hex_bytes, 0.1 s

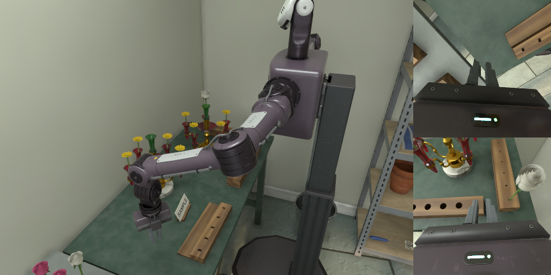R 310 808 1491, -70 66 28, 38 1 92, 15. L -192 793 694, 0 100 0, 90 0 44, 12. Base. Camera 984, -1 51 86, 100 3 0

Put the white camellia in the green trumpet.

80A93982A7AA80D83AC82800800800800800800E2E800800800
